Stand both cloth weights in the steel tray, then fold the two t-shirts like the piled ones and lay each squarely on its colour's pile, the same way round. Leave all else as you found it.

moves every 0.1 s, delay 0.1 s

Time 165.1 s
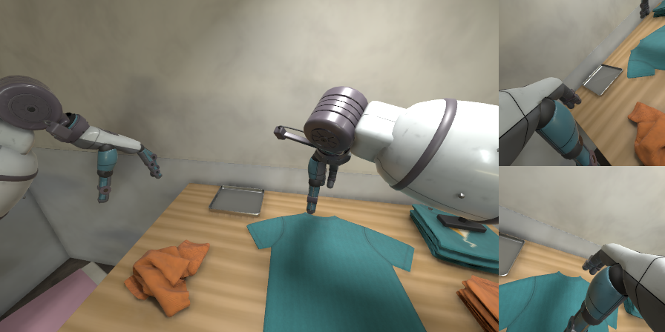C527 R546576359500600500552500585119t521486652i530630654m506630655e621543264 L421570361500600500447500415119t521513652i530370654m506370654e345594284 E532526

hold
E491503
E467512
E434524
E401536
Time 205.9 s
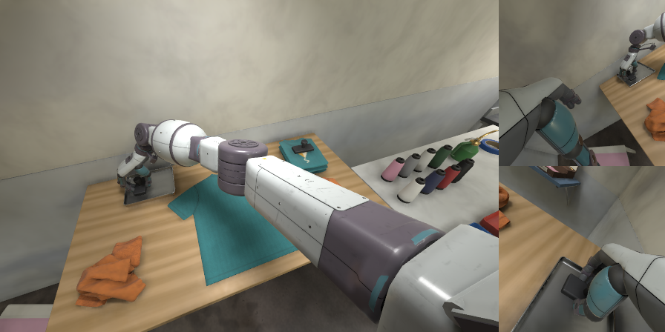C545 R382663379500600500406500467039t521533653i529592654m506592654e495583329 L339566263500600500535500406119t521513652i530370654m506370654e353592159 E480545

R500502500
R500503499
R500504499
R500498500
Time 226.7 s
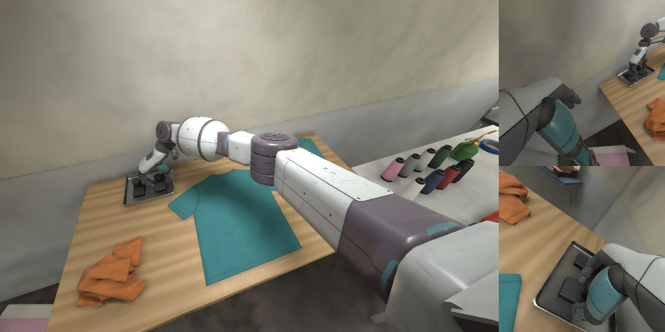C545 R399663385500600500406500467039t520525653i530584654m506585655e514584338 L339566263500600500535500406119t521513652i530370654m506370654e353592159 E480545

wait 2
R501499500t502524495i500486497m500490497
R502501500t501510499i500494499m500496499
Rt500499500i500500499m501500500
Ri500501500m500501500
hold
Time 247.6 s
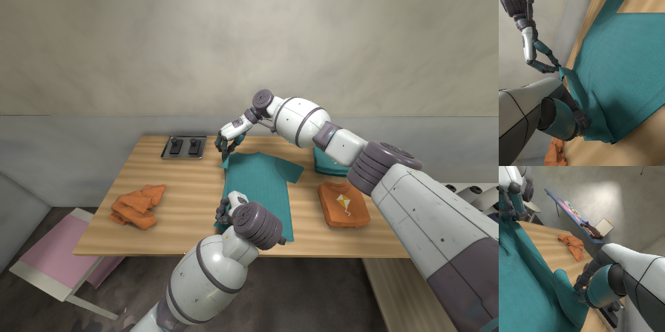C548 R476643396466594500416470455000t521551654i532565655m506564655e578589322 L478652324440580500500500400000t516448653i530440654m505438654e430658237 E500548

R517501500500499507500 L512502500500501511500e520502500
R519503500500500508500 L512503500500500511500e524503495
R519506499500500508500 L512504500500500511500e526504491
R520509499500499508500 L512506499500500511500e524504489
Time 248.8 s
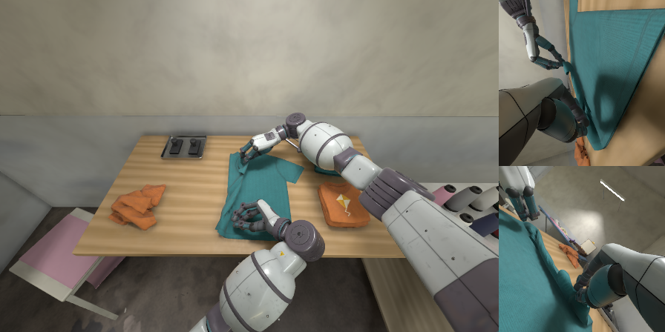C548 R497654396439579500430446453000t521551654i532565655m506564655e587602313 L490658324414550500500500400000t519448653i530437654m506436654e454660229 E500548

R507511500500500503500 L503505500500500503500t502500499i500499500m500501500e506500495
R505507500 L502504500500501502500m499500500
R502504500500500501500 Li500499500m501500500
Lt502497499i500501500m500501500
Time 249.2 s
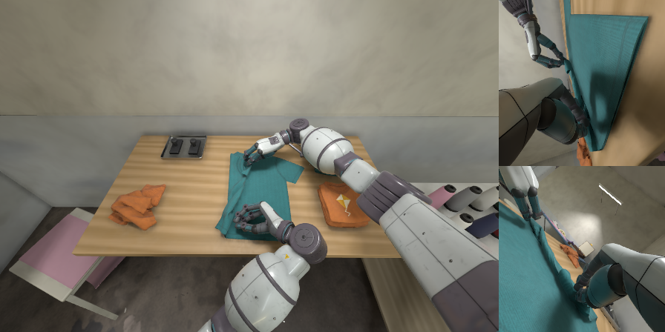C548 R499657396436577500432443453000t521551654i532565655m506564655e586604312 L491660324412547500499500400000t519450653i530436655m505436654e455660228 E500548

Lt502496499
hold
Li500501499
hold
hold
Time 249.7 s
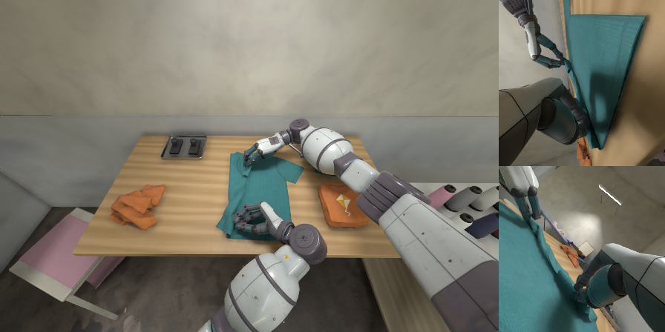C548 R499657396436577500432443453000t521551654i532565655m506564655e586604312 L491659324412547501499500400000t519449653i530436654m506436655e455660228 E500548

hold
hold
L501495500500499497500
L501490500500499492500t502501500i500497501m500496500
L500485500500500487500t501515501i501484502m500485501
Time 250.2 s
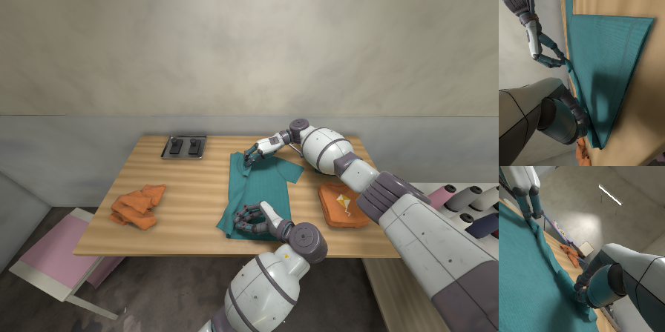C548 R499657396436577500432443453000t521551654i532565655m506564655e586604312 L492658324415552500500500400000t519449653i530435654m506436655e457660227 E500548

L499483500500500484500t502524501i500474501m499471503e498500502
L499483500499501484500t500527500i500475499m500480500e496500504
L497486501498502484500t500517500m501487499e499501498
L496489501497504485500t500507500i499494499m501494498
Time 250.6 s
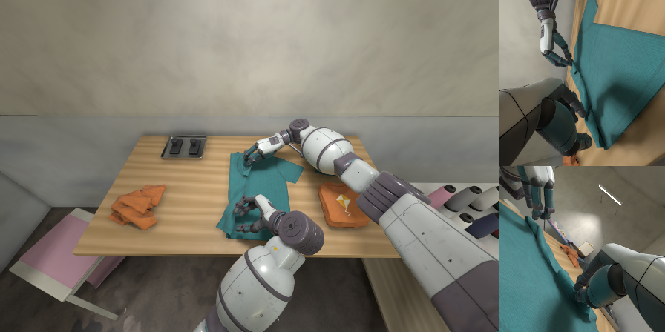C548 R499657396436577500432443453000t521551654i532565655m506564655e586604312 L492652324430571500498499400046t521476653i531408655m505411655e456660227 E500548

L494489501496507486500
L492490501496508486500t501500500
L489491501495508486500e486501500
L488492501495508486500e483501503
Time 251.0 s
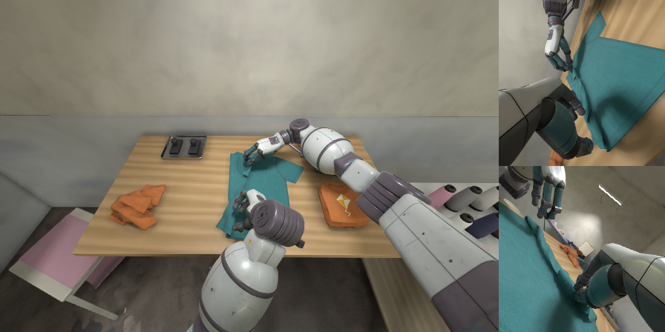C548 R499657396436577500432443453000t521551654i532565655m506564655e586604312 L489648325447585502486494401050t521477653i530407654m506406655e453660225 E500548

L486493502495508486500
L487495501495508486500
L487495501495508486500
L487497501496509487500e481500502
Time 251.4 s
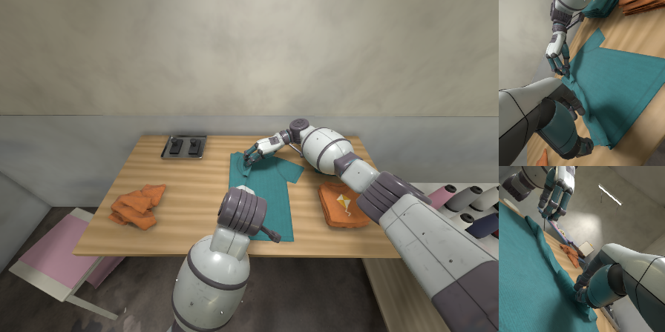C548 R499657396436577500432443453000t521551654i532565655m506564655e586604312 L485645325466594501472491405050t521477653i530407654m506406655e450660224 E500548

L488498502496510488500e466499507
L488500501497512490500e457497508
L489500501498514491500e453495508
R500501499 L490502500498515492500e451493507
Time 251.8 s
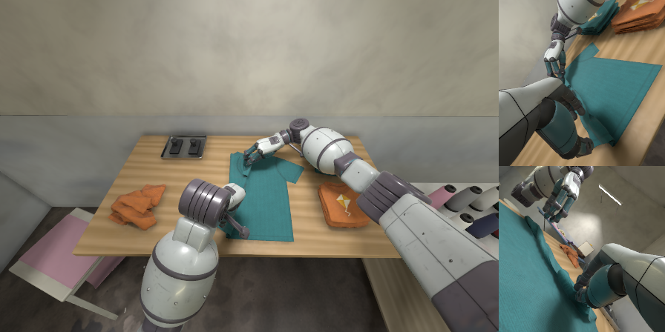C548 R499657396436577500432443453000t521551654i532565655m506564655e586604312 L481645325481598502453492412050t521477653i530407654m506406655e433659227 E500548

L490501500498515492500e453491506
L489503500497515492500e462491501
L489504500497515492500
L490504501498513493500
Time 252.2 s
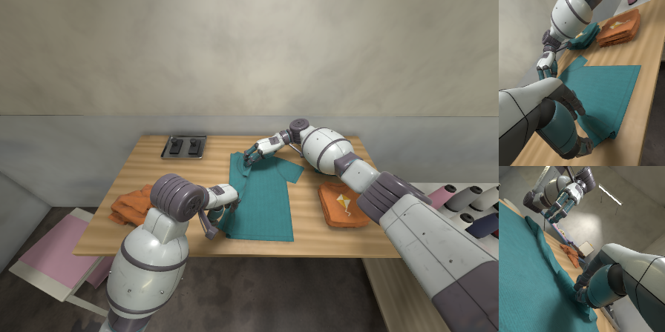C548 R499657396436577500432443453000t521551654i532565655m506564655e586604312 L477646325491600502436495423050t521477653i530407654m506406655e419657228 E500548

L492504501498511494500
L494504501498509495500
L495503500499506496500
L497502500500503498500
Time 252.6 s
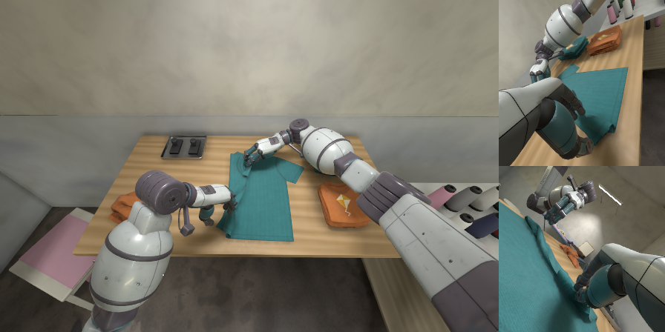C548 R499657396436577500432443453000t521551654i532565655m506564655e586604312 L474647325500600500424500435050t521477653i530407654m506406655e411654227 E500548

hold
hold
hold
L500503500500504500500t500496500i500503500m500504500
L499505501500508500500t500494500i500504500m500505500
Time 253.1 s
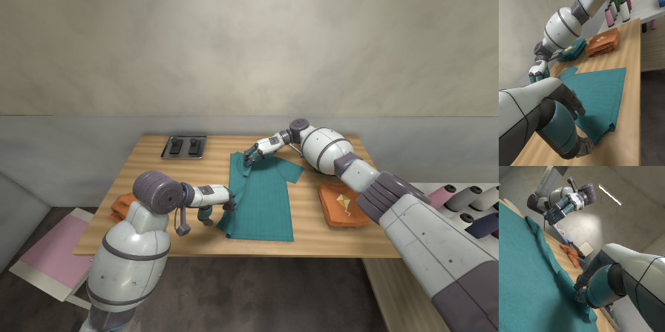C548 R499657396436577500432443453000t521551654i532565655m506564655e586604312 L474648325500600500423500436050t521477653i530407654m506406655e410654227 E500548

L498508502500512500500i500504500m500505500
L499511502500515500500t500495500i500504500m500505500
L499513502500516500500t500496500i500504500m500505500e490495509
L499513502500516500500i500504500
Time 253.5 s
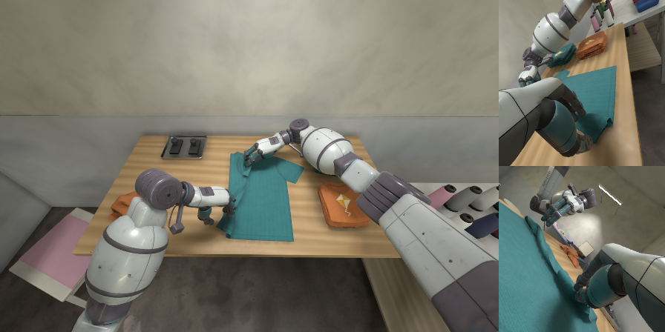C548 R499657396436577500432443453000t521551654i532565655m506564655e586604312 L473652326500600500412500453038t522470653i530412654m506413655e405652230 E500548

L500515501499512499500i500501500m500501500
L500516500499506500500t500493498i500504499m500502499
L500515499500502500500t499500500i500499500m500501500
L500513499t500501500i500501500m499500500
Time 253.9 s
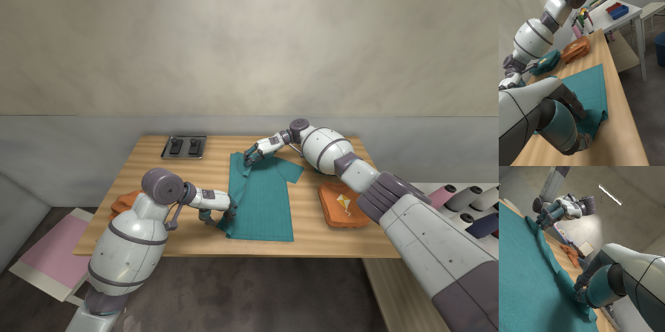C548 R499657396436577500432443453000t521551654i532565655m506564655e586604312 L473658326500600499406500466029t522465653i530416654m506416654e402651230 E500548

L500511500i500500501m500499501
L500508501m500499500
hold
hold
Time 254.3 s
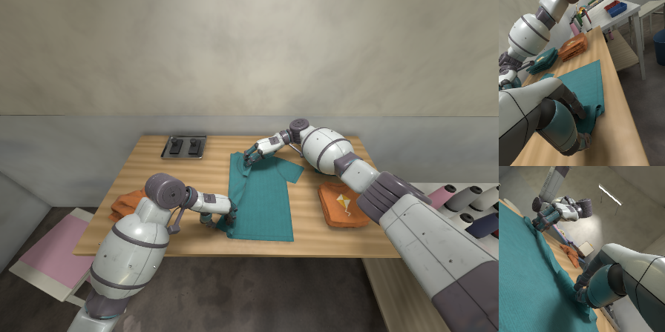C548 R499657396436577500432443453000t521551654i532565655m506564655e586604312 L473662326500600500406500466032t522468653i530416655m506416655e402651229 E500548

hold
L500500499
L500501500
L500502500
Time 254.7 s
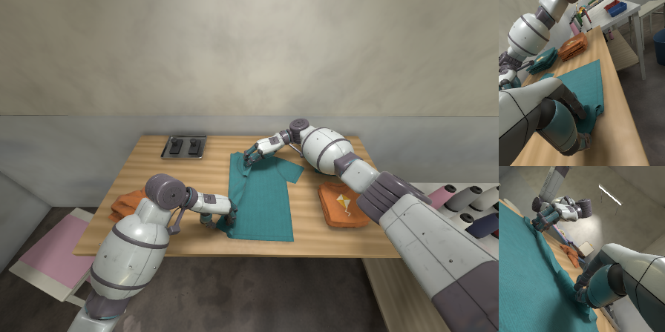C548 R499657396436577500432443453000t521551654i532565655m506564655e586604312 L473662326500600500406500466032t522468653i530416655m506415654e402651229 E500548

L500503500
L500503500
L500502500
L500502500
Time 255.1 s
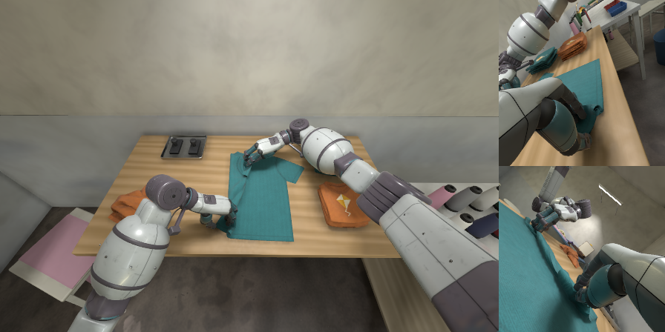C548 R499657396436577500432443453000t521551654i532565655m506564655e586604312 L473663326500600500406500466032t522468653i530416655m506416654e402651228 E500548

hold
L500503500
hold
L500502500
hold
Li501499500
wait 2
Lt500498500i500502500m500502500
Lt500496500i500504500m500505500
Lt500496500
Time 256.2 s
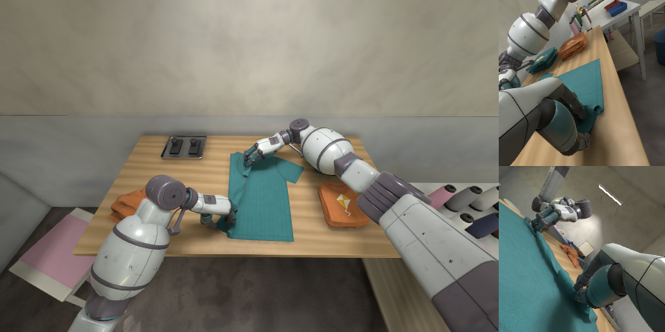C548 R499657396436577500432443453000t521551654i532565655m506564655e586604312 L473663326501600500406501466029t522466653i530417654m506418654e402651228 E500548

Lt500496500i500505500m500505500
Lt500496500i500505500m500505500
L499503500i500505500m500505500
Lt500496500i500505500m500505500
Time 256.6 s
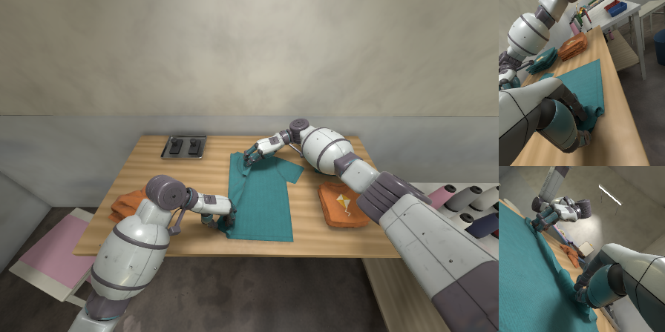C548 R499657396436577500432443453000t521551654i532565655m506564655e586604312 L473663326501600500406501466018t522462653i530422655m506424654e402651228 E500548

L499502499t500496500i500505500m500505500
Li500506500m500505500
L499503500t499496500i500506500m500505500
Lt499496500i500506500m500505500
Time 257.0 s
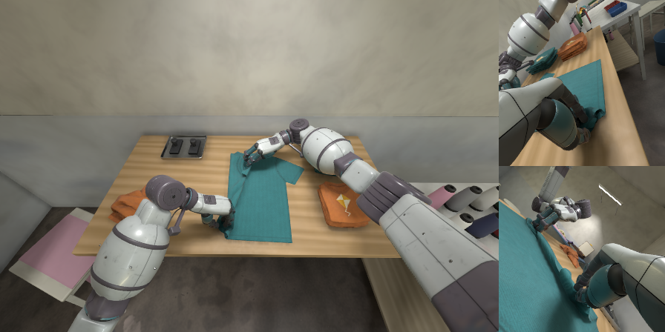C548 R499657396436577500432443453000t521551654i532565655m506564655e586604312 L473663326501600500406501466009t522458653i530427655m506430655e402651228 E500548

Lt500496500i500507499m500505500
L499502500t500496500i500507499m500505500
Lt500496500i500507500m500506500
Lt500496500i500505500m500506500
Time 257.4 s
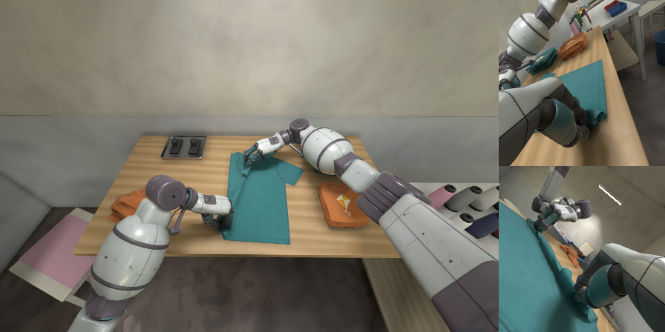C548 R499657396436577500432443453000t521551654i532565655m506564655e586604312 L473663326501600500406500466000t521453653i530434655m506436655e402651228 E500548

L499503500t500495500i500506499
L500503500t500495500
Lt500494499
Lt500496499i499503499m500501499
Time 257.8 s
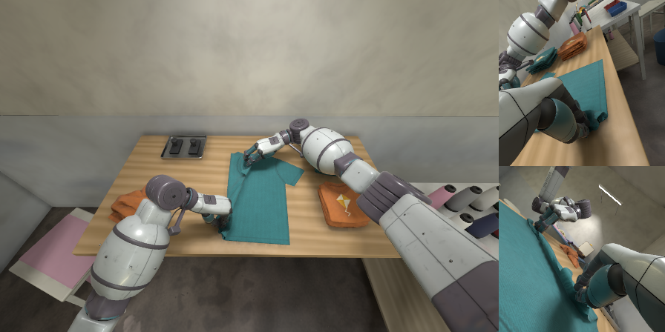C548 R499657396436577500432443453000t521551654i532565655m506564655e586604312 L473663326500600500406500466000t521451654i530438655m506440655e402651228 E500548

Lt502486495i499510496m500504497
Lt503476490i498517493m501507496
Lt504470487i498520491m501509495
Lt505472488
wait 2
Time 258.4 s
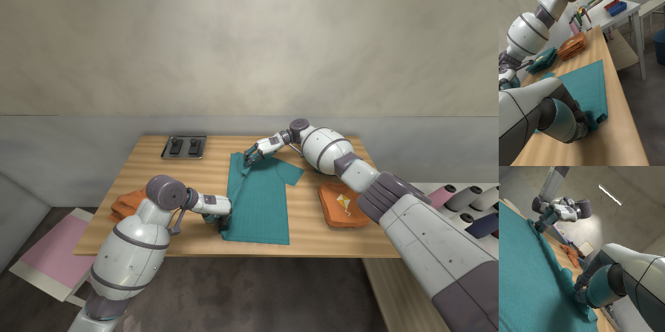C548 R499657396436577500432443453000t521551654i532565655m506564655e586604312 L473663326500600500406500466000t521447653i533439655m505442653e402651228 E500548

hold
hold
L500503499
Lm501506497
L500502499
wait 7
L500503500
hold
hold
L500500499
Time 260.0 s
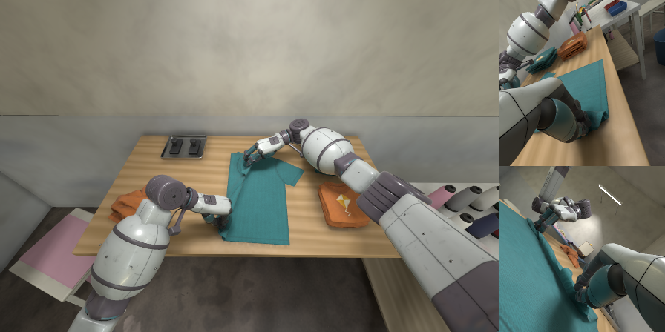C548 R499657396436577500432443453000t521551654i532565655m506564655e586604312 L473663326500600500406500466000t521447653i533439655m505443653e402651228 E500548

L500496499
L500492499
L501488498
L502487498500501502500
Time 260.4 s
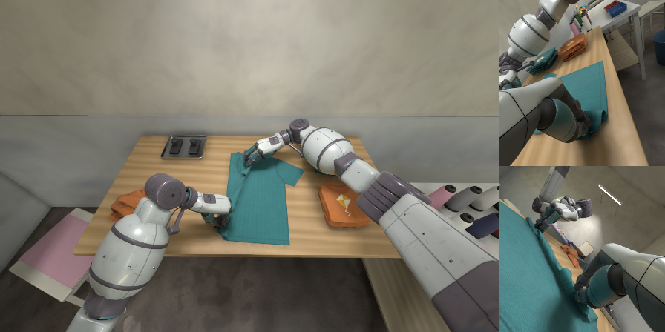C548 R499657396436577500432443453000t521551654i532565655m506564655e586604312 L473661326500600500406500466000t521447653i533439655m505443653e402651229 E500548

L503488498500501503500
L504488498500502505500
L505488498499502506500
L504491499500501506500
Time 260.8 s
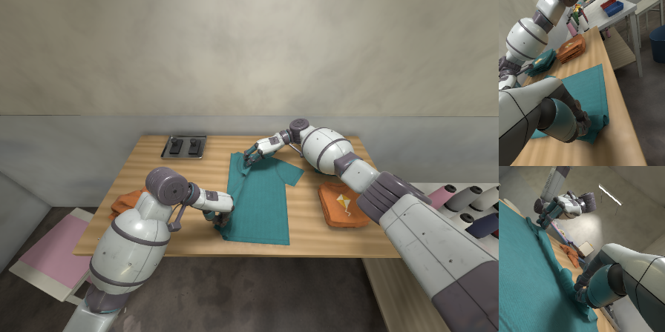C548 R499657396436577500432443453000t521551654i532565655m506564655e586604312 L475655325493600500405493468000t521447653i533439655m505443653e401650235 E500548

L503495499500501504500
L501497498
hold
L500500500
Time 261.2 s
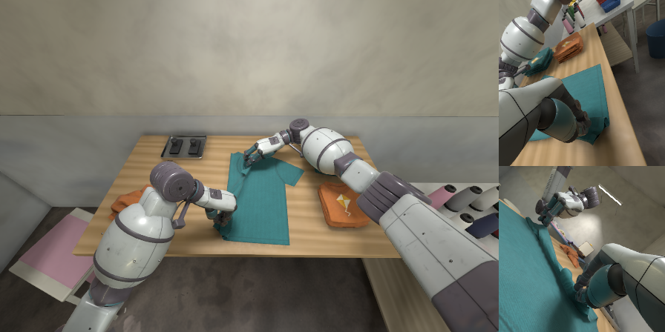C548 R499657396436577500432443453000t521551654i532565655m506564655e586604312 L475653324490599500405490469000t521447653i533439655m505443653e401649238 E500548

hold
hold
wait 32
L501498499500498502500
L502496498501496503500
